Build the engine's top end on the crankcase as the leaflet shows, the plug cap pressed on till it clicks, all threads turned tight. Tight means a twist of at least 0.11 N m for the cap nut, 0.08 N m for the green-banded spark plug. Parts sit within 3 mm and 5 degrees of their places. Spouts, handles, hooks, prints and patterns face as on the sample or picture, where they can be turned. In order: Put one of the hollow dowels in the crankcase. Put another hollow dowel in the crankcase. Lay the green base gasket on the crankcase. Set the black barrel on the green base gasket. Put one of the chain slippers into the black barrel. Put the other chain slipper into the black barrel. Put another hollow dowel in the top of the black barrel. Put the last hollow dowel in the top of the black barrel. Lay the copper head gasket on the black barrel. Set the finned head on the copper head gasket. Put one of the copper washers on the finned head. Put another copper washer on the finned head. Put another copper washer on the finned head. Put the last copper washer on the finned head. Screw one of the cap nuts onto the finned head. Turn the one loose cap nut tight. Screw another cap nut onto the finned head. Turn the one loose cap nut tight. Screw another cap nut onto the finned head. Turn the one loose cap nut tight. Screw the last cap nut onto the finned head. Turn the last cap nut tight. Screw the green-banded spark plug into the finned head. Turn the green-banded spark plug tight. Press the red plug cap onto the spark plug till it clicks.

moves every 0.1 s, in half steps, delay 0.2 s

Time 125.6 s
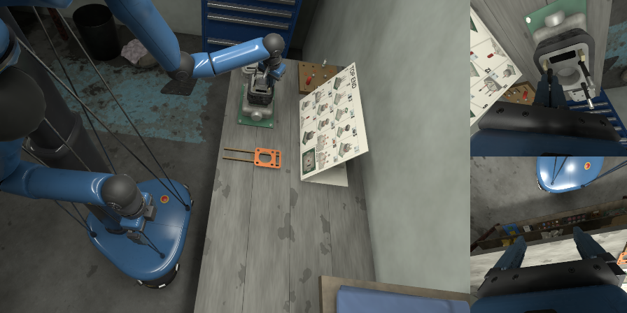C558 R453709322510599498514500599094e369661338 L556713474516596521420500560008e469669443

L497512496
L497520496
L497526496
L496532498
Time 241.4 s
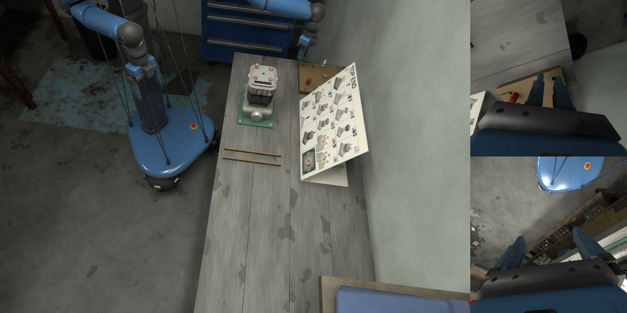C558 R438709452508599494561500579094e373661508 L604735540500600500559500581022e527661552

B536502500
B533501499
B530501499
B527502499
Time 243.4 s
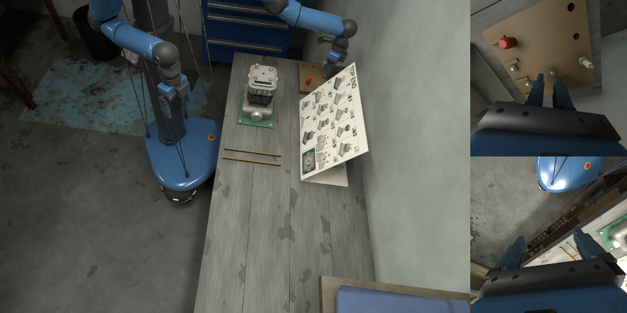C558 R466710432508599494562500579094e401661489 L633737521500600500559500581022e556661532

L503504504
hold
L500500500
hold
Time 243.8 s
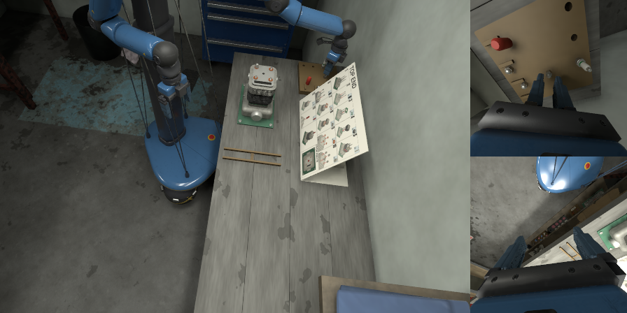C558 R466709433508599494562500579094e401661489 L633739522500600500558500581022e557660533

hold
L497524501
L497546501
L500542500500498500500
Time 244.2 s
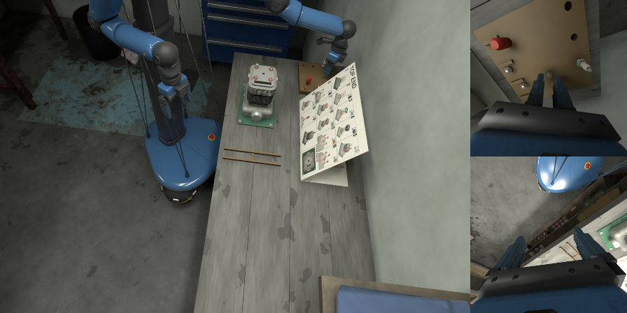C558 R466709433508599494562500579094e401661489 L633740522500600500559500581022e557660533

L501526498
L500512500500500500500
hold
hold
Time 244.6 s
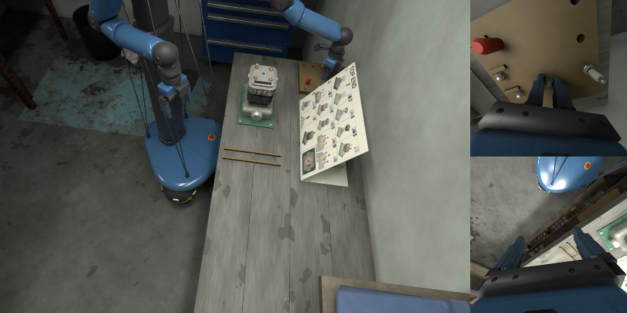C558 R466709433508599494562500579094e401661489 L633748522500600500558500582022e560658532

L500498500500500500478
hold
hold
hold
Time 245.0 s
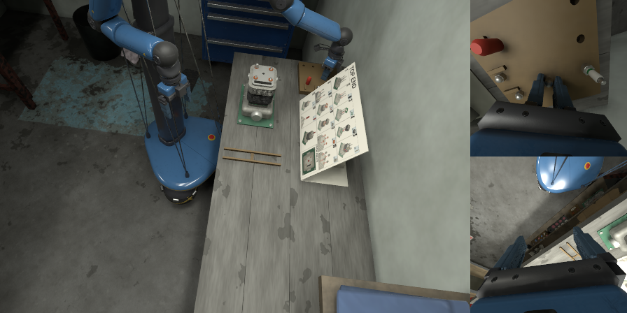C558 R465709433508599494562500579094e401661489 L633748522500600500558500581022e561657532

hold
hold
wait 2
L497478496500496500500
L490456488500488500500
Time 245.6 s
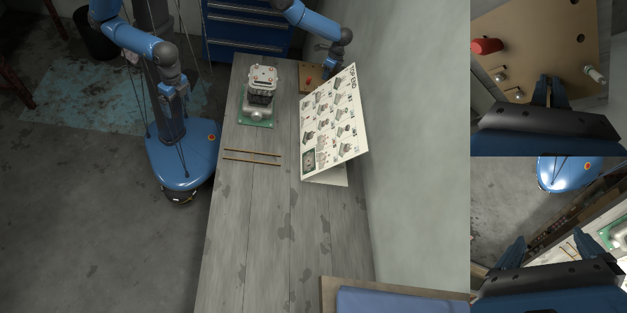C558 R466709433508599494562500579094e401661489 L633748522500600500558500581013e561657532

L469446470500468500500
L450444450500450500500
L440444438500442500500
L441446437499442502500
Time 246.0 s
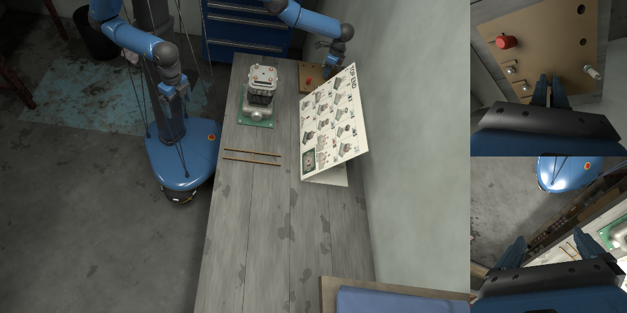C558 R466709433508599494562500579094e401661489 L630740519500600500548500588013e553662532

L451456447499452502500
L465470463499464502500
L481486481499480502500
hold
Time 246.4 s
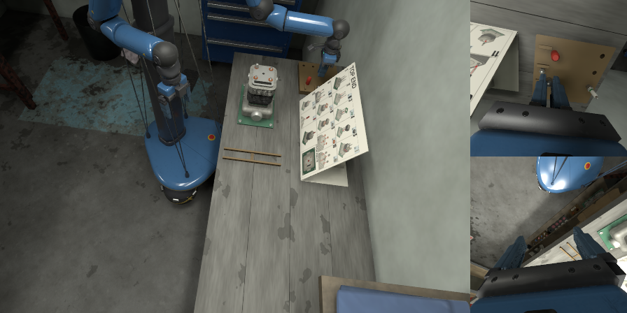C558 R465709432508599494562500579094e401661489 L618729507501600500509500600013e541668529

hold
L500498500
B499500500
B494498500
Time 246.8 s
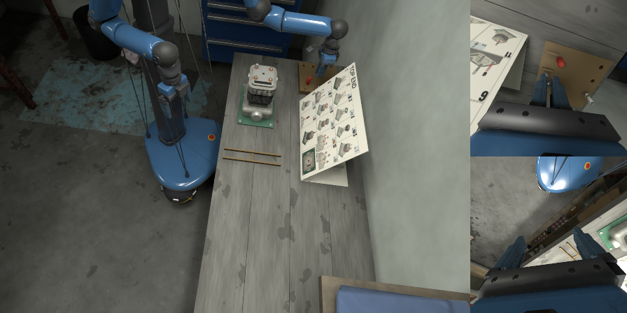C558 R466709433508599494562500579094e401661489 L616727504500600500500500600013e540669529

B486494501
B475490501
B465487501
B457484502
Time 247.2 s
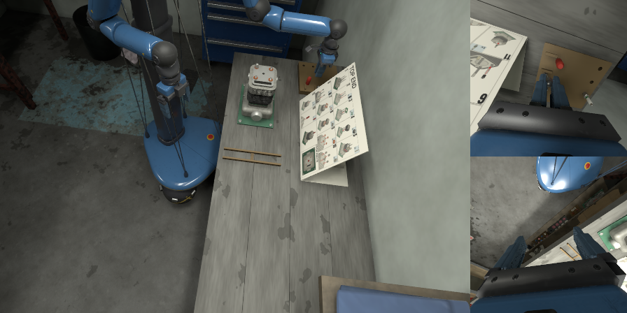C558 R464710433508600494562500579094e398661489 L614728505499600500500500600013e537669530

B451481502
B446479502
B443479502
B443478503
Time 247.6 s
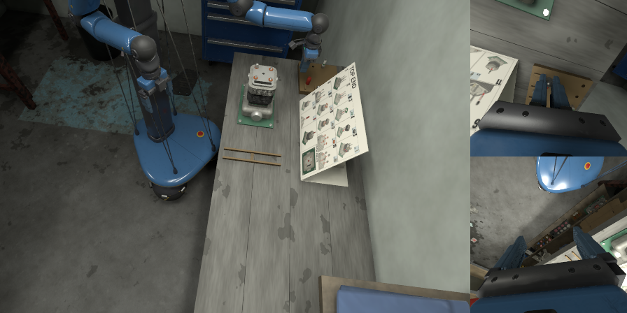C558 R445709439508599494561500579094e380661495 L595727512500600500500500600013e518669536

B444478503
B447480502
B451482502
B457484502
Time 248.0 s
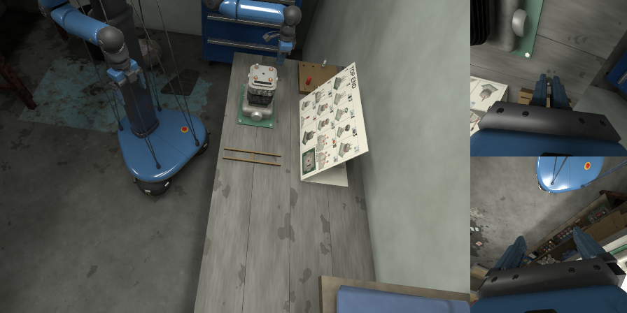C558 R419709447508599494561500580094e354661502 L568727521500600500499500600013e492669545

B465486501
B475490501
L506504497502500501500 B484494501
hold
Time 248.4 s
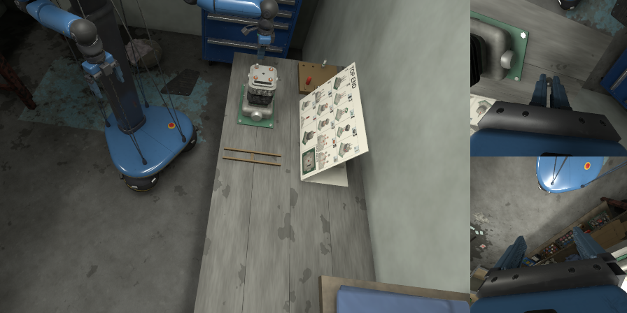C558 R399709453509599494560500580094e334660508 L548726528500600500498500600013e472669551

hold
hold
hold
hold
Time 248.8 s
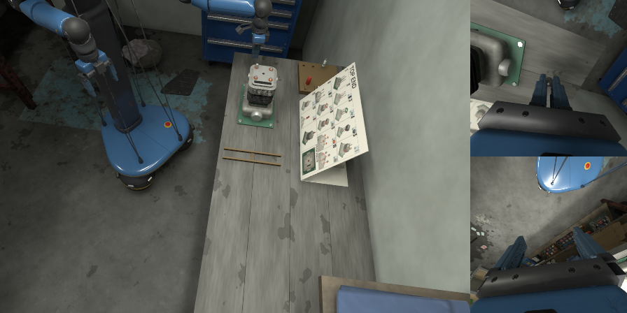C558 R395709454508599494560500580094e330660509 L544727529500600500498500600013e468669552

L495496502
hold
hold
hold
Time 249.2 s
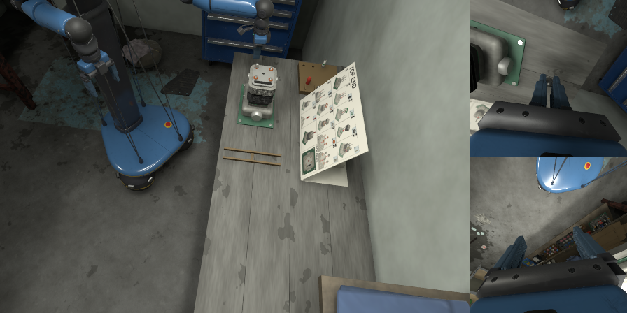C558 R396709454508599494560500580094e331661509 L545727529500600500498500600013e468669552

hold
L506482480500482500500
L509460457500464500500
L513446439500450500500
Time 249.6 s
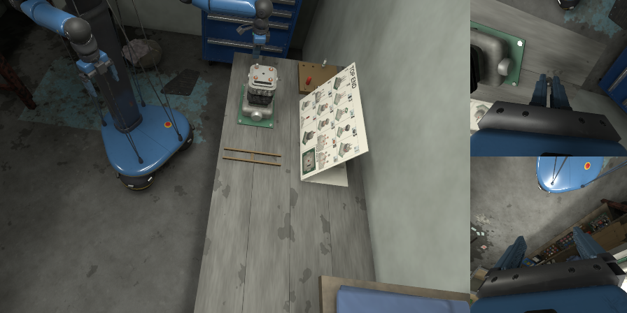C558 R396709454508599494560500580094e330661509 L545727529500600500498500600013e468669552

L514442428500442500500
L516438420500438500500
L518438416499438502500
L516436415497442501500
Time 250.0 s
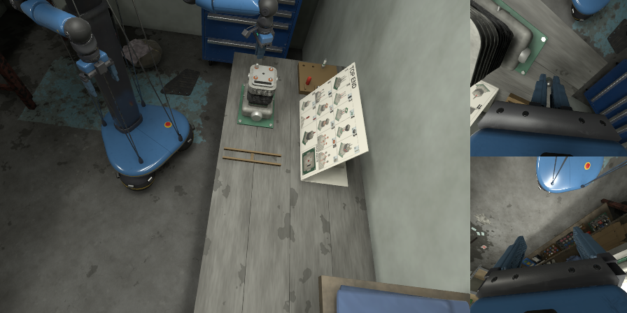C558 R396709454508599494560500580094e330661509 L547716517500600501463500593013e473665546

L515434417498446499500
L512432418498448499500
L510432417500448500500
L511436415500448500500
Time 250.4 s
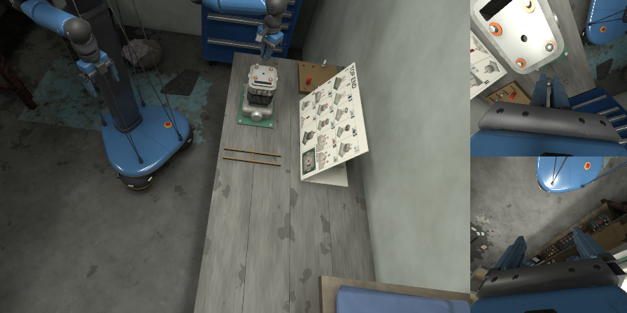C558 R396709454508599494560500580094e330661509 L551702498500600500427500568013e482658536

L512440418500450500500
L511454433500456500500
L509470450498464499500
L504486471498474499500
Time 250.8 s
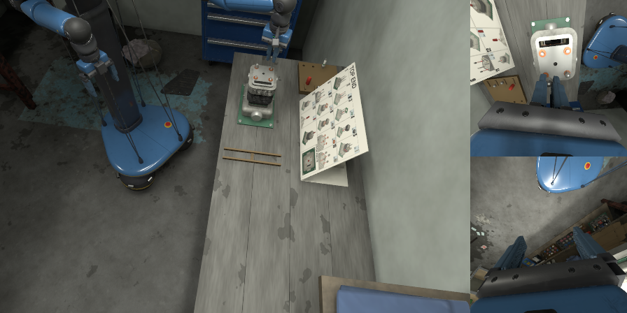C558 R396709454508599494560500580094e330661509 L553688480500600500406500535013e489647524

L502496483500484500500
L501500489500490500500
L501498494500494500500
L501500498500496500500
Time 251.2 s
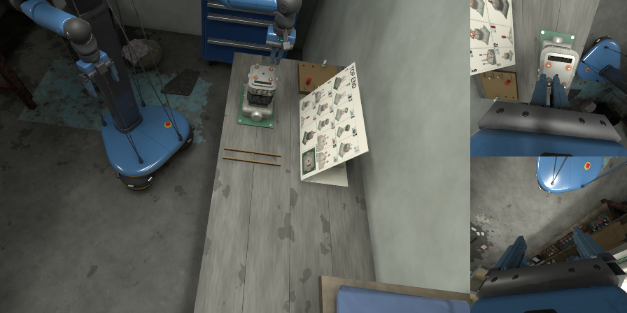C558 R396709454508599494560500580094e330661509 L554684472500600500401500515013e491641519

hold
hold
hold
L499526502
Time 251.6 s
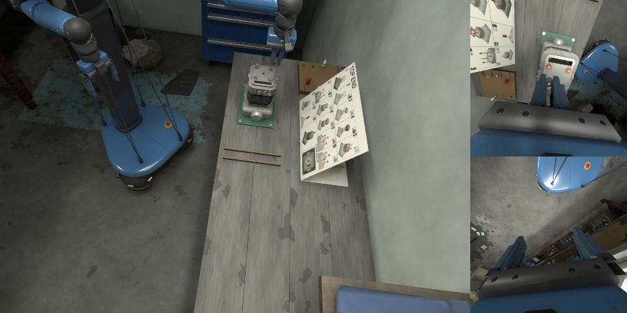C558 R396709454508599494560500580094e330661509 L554684471500600500401500511013e492640518

L499554502
L499560502500502500500
L500550500
L500538500498500499500
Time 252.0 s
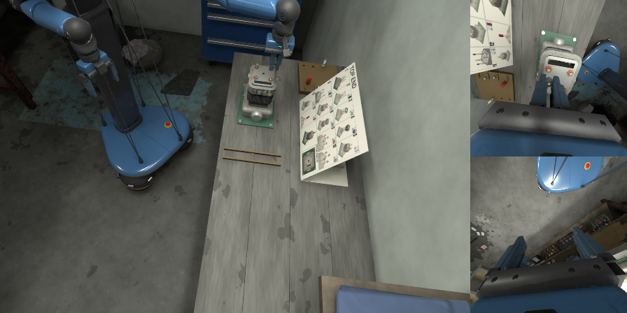C558 R396709454508599494560500580094e330661509 L554692471500600501401500512013e491641519

L499524502
L499514502
L499508502
L500504500
